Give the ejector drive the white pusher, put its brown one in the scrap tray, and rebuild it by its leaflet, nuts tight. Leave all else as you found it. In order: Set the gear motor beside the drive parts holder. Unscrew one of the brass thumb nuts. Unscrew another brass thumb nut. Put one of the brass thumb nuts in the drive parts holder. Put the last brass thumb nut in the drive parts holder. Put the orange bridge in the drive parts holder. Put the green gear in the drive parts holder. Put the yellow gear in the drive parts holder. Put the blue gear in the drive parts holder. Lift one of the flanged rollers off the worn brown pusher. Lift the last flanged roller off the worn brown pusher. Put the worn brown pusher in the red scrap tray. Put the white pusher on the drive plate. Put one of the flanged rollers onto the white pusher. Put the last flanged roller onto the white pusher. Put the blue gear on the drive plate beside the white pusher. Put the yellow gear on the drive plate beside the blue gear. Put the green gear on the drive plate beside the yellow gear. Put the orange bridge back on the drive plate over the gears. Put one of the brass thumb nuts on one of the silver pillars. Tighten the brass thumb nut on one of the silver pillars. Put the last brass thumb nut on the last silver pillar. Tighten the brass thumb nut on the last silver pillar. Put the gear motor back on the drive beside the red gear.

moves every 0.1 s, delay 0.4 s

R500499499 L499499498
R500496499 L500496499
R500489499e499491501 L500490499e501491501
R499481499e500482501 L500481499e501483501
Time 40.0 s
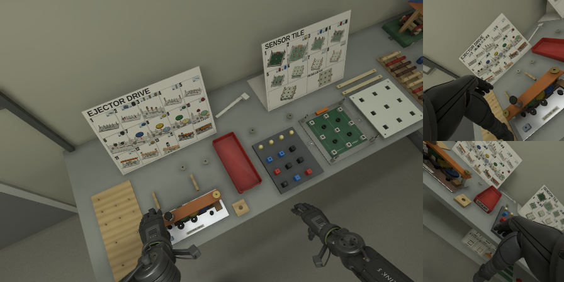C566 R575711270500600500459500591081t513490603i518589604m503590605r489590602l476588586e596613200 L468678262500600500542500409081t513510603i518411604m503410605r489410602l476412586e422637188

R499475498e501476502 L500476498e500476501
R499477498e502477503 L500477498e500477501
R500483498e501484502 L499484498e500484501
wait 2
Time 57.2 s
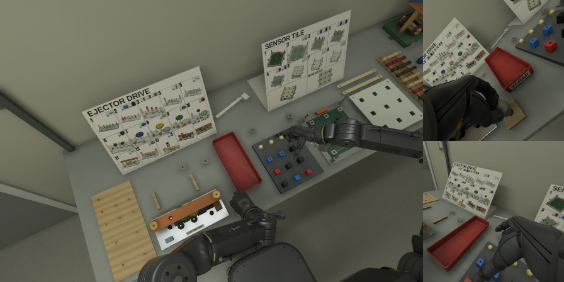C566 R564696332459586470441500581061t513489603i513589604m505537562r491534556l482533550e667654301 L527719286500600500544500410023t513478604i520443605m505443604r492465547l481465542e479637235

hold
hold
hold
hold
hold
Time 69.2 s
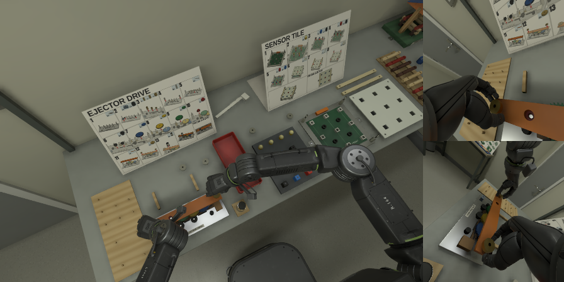C566 R505716296500600500404500473018t513518604i512561605m506537556r492534549l482534544e601666306 L452716269500600501594500467031t511483604i520440605m506439605r492466549l482466545e458657187

R502499497500563501500r500500502l500500501 L501499498500564500500
R503498503500554502500l500500501 L507498502501554501500
R507498511501535502500e495487496 L516497508502535501500
R513498512 L522497506
R520499504 L522498496
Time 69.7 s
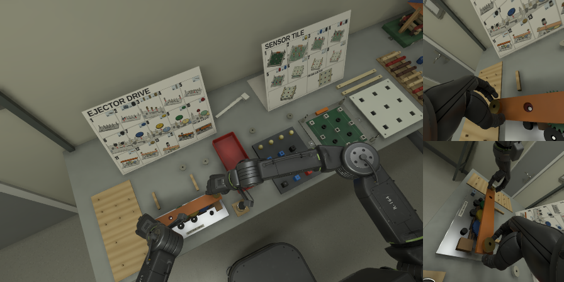C566 R505717295502600500401502510019t513517604i512562605m506537562r492534554l482533549e600657305 L453716269501600499576499435032t512483604i520439605m505439605r492466555l482467550e459661177

R515499493 L509499487
R502499483500500500500 L491499484
R492499477 L477499483
R489500474 L470500481
R482499479i502495500 L470500491m499507499
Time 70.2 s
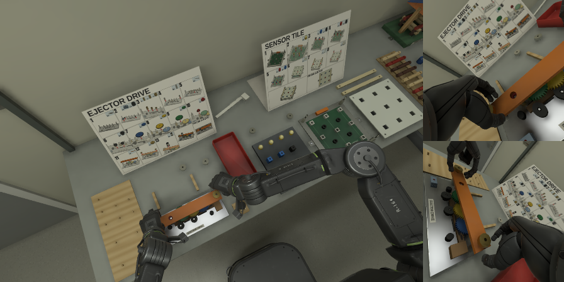C566 R509716298500600500412500548019t513517604i512562605m506537562r492534555l482533550e602654305 L458716270500600500544500410032t512483604i520439605m505439605r492466555l482467550e460663173

R472499494i502491500 L474499511m499508499
R476499510i502489499 L489499523i499507499m500503500e493487531
R491500522i500497500 L507499525m500499500e493488528
R506500527i500501500 L520499520i500501500e496491520
R512499528 L525498517i500499500e497493518
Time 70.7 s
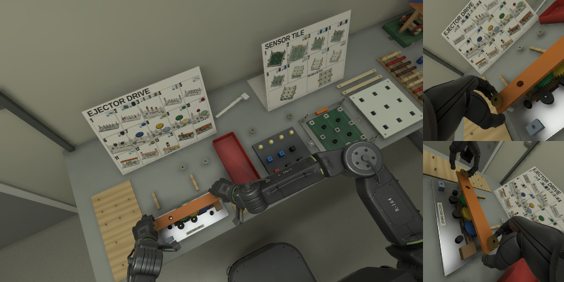C566 R506716292500600500412500548023t513517604i511568605m506537562r492534555l482533550e597654303 L451716265500600500544500410035t512483604i521433606m505437605r492466555l482467550e461665168

R519499519t493504500 L528498506t507495500e499496508
R530500504t491509500e524493510 L530498490t509491500
R526500489t493510499 L518499478t506491500
R511499477t499503500 L498499475t501498500
R497498472t501500500 L481499477t499501500
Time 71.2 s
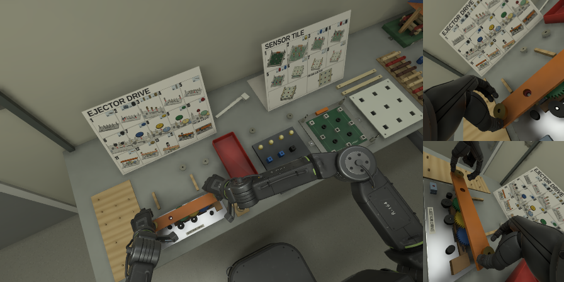C566 R502716298500600500412500548027t519509605i513561605m506537562r492534555l482533550e597656303 L452716272500600500544500410039t507490604i520439605m505439605r492466555l482467550e459660177

R492499472t502498500 L472500479t498502500m500501500
R484500480 L472500492m498507499
R473499495i502491500 L475499511m499508499
R476498510i502490499 L489498523i499507499m500503499
R491499521i500497500e495503498 L506499524i500503500m501500500
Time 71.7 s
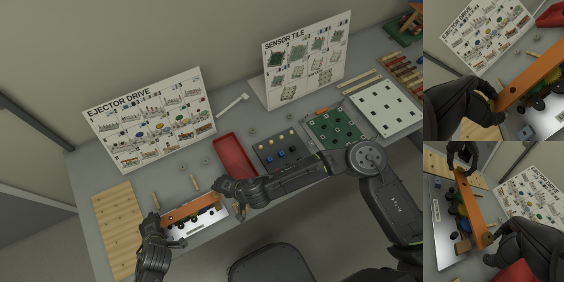C566 R509716295500600501413500548019t511519604i511565605m506537562r492534555l482533550e600654305 L456716267500600501544501410033t514481604i520439605m507433606r492466555l482467550e460663170

R506500526i500501500 L520499520i500501500m500499500
R512499528t499501500 L525498518
R519499520t493504500 L528498507t506496500
R530500505t491508499 L530499490t509492500
R527501489t493510499 L518500478t507490500
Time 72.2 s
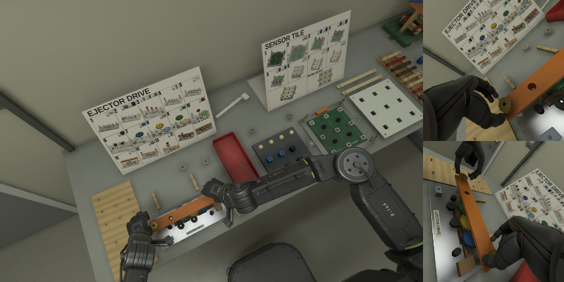C566 R500716293501600500412501548019t514517604i513559605m506537562r492534555l482533550e593655301 L447716270500600500544500410031t512484604i520439605m505440605r492466555l482467550e459662174

R512499477t499503500 L498499475t501498500
R497498472t502500500e489495494 L481498477
R491499472 L472499479t498502500
R483500480i501495500 L472500492
R473499495i502491500 L475500511i499503500m499507499
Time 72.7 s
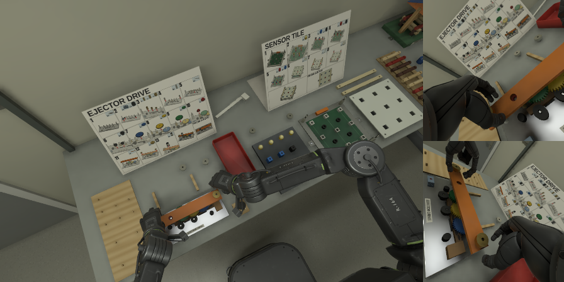C566 R508716299500600500412500548019t511518604i513561605m506537562r492534555l482533550e601654305 L458716270500600500544500410030t514482604i520439605m505439605r492466555l482467550e459662174

R476498511i502490499 L489499523i498506500m500502500e493486530
R491499521i501497499 L506498524e494485527
R506500526i500501500 L520499520m500499500e496488521
R512499528 L525498517e497491518
R520499520t492503500 L528498507t506496500i500499500
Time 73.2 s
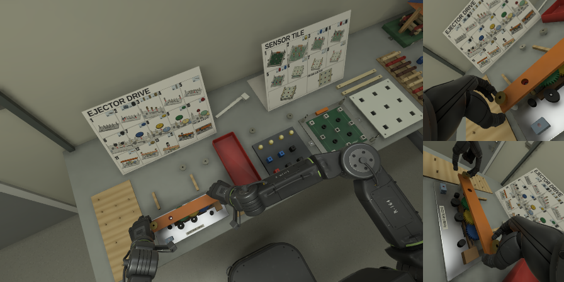C566 R504716290501600500412500548019t513518604i512563606m506537562r492534555l482533550e595654302 L448716265500600500544500410032t513482604i520437605m505439605r492466555l482467550e461664169

R530500506 L530499490t509492500
R527501489t492510499 L518500478t506491500
R511499477t499503500 L498499475t501497500
R497498472t501500500 L481498477t499500500
R491499472e483498492 L472499479
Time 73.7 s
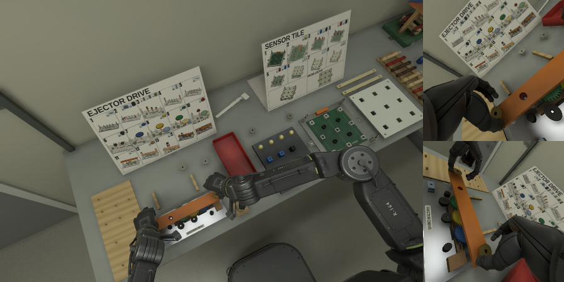C566 R504716299500600500412500548023t514513605i513561605m506537562r492534555l482533550e599655304 L455715273500600500544500410035t511486605i519439606m505439605r492466555l482467550e459660177

R484500480e480498490 L472500492m499506499
R473499495i502491500 L475499512i500504499m499507498
R476498511i502490499 L489498523i499507499m500503499
R491499522i500497500 L507499524i500503500m500501500
R506500527i500501500 L520500520i500500501m500499501
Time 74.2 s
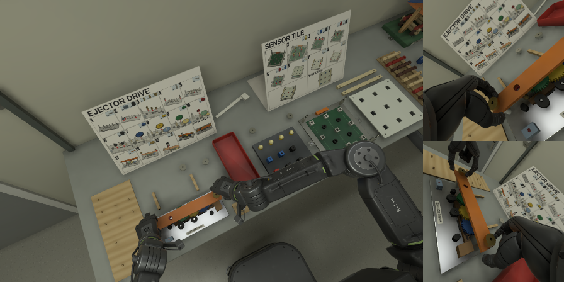C566 R508716293500600500413500548022t512518605i511569606m506537562r492534555l482533550e599654304 L453715266500600501544501410035t513482604i520435606m506433606r492466555l482467550e461664169

R512499528 L525499517t501499500i500499500
R520500519i500501500 L528498507t506496500
R530500505t491509499 L530499490t509492500
R527501489t493510499e518493507 L518500478t507491500
R511499477t499503500e502494500 L498499475t501498500
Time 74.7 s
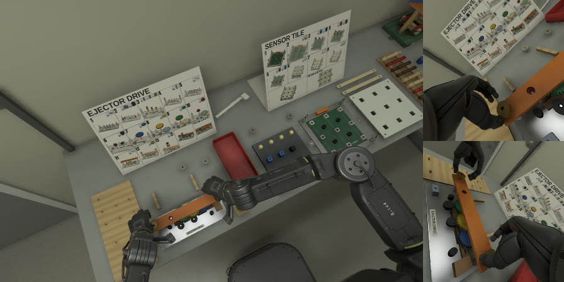C566 R501716295501600500412501548022t519514605i513560605m506537562r492534555l482533550e594655302 L449716271500600500544500410034t507486604i520440606m505440605r492466555l482467550e459661175

R497498472t501500500e488496494 L481498477t499500500
R491498472t502498500 L472499479
R483499480 L472500492m499507498
R473499495i502491499 L475499512t499501500i499504500m499507498
R476499511i502490499 L489499523i498507500m500502499
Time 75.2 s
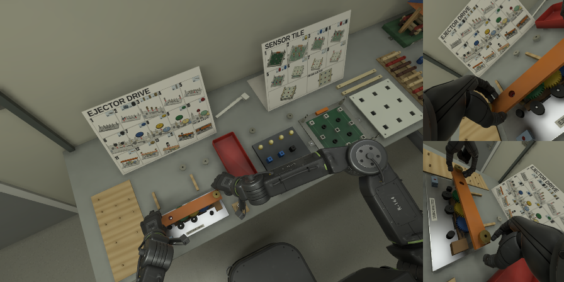C566 R509716296500600500412500548018t511519604i512563606m506537562r492534555l482533550e600653305 L457715268500600501544501410032t514481604i520439605m506435606r492466555l482467550e460663170

R492500521i500497500 L506499524i499503500
R506500527i500501500 L520499520e496490520
R512499528 L525498517i500499500m500499501e497490519
R512499518t493504500 L520498508t506496500
R511500500t491509499 L508499494t509492500
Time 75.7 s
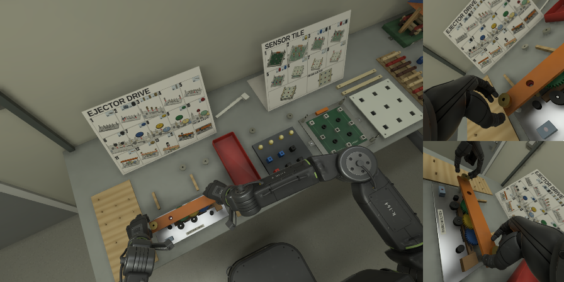C566 R501715291501600500412501548019t512517604i513560605m506537562r492534555l482533550e593655301 L447715267500600500544500410031t513482604i520439605m505440605r492466555l482467550e460663172

R509500487t494511499 L498500485t507490500
Rt499504499 L496499484t504493500
R503498489t501500500 L498498489
Lt498497500
Lt497500500
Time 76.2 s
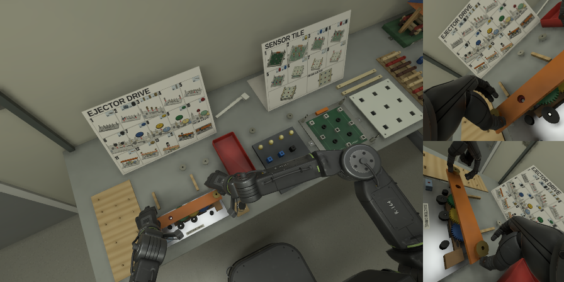C566 R504716299500600500412500548020t512517604i513561605m506537562r492534555l482533550e597655304 L453715272500600500544500410033t513484605i520439605m505439606r492466555l482467550e459661175

Rt501499500 Lt497503500
Lt497503500
Lt498503500
Lt499501500
hold
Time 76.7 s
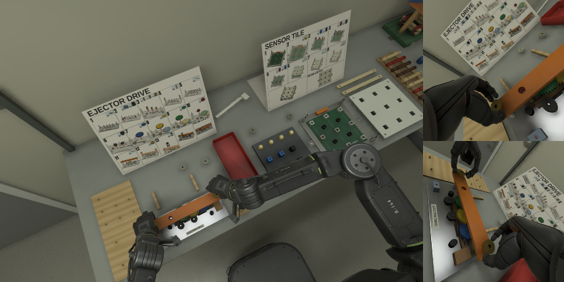C566 R505715295500600500412500548018t512518604i513561605m506537562r492534555l482533550e597655304 L452715269500600500544500410028t515479605i520439606m505439606r492466555l482467550e460662173

R504501504e501498500 L507500503
R507502510 L516501507
R512502509 L521501504
R518501502 L521500494
R514500492 L508500486500499500500
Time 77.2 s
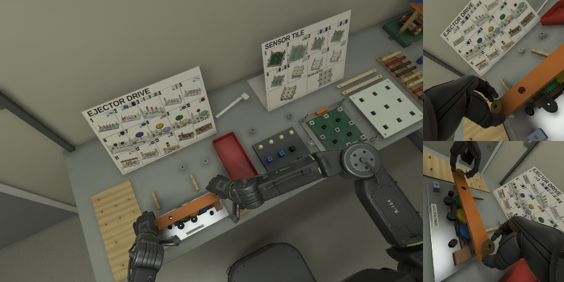C566 R505715295500600500412500548019t512518604i513561605m506537562r492534555l482533550e597655304 L452715269500600500544500410031t513482605i520439606m505439606r492466555l482467550e460662172

R502499483 L490499484
R492499478 L477499483
R489499473 L469500480m499503499
R482499478i502495500 L471501491m498507498
R473499494500499500500i502491500 L475500511m499508498
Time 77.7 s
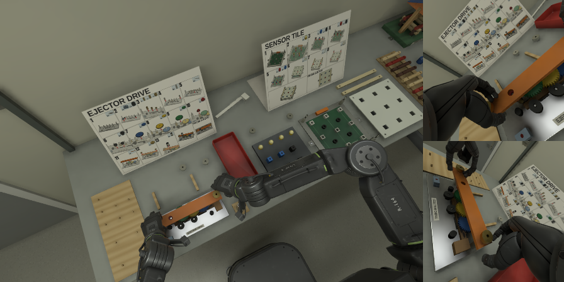C566 R509716296500600500412500548020t512518604i512563605m506537562r492534555l482533550e601654305 L458716267500600501545501411033t513482605i520439606m506436606r492466555l482467550e460663171

R476499511i501491500e482505491 L489499524500500500500i499507499m500502500e493485530
R492500522i500498500 L506499525
R506501526i500501500 L519499520i500501500m500498501
R511499527 L525498516m500499500
R519499519t493502500 L528498506t506497500i500499500
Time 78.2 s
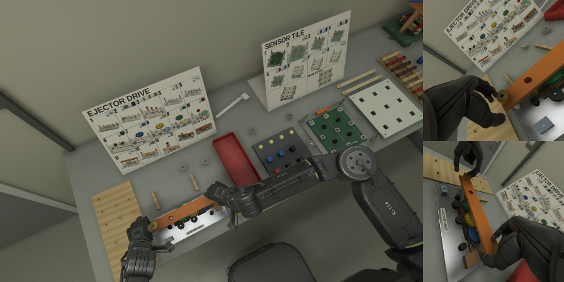C566 R501716291501600500412500548018t513518604i513560605m506537562r492534555l482533550e593655301 L447716267501600500545500411031t513482605i520438605m505441605r492466555l482467550e460663172

R530500505t491506500 L531498490t509493500
R527501490t491510499 L519499479t508491499
R511500478t498504500e502494500 L498499476t502497500
R497498472 L480499477t499500500
R491499471t502499500 L471500478
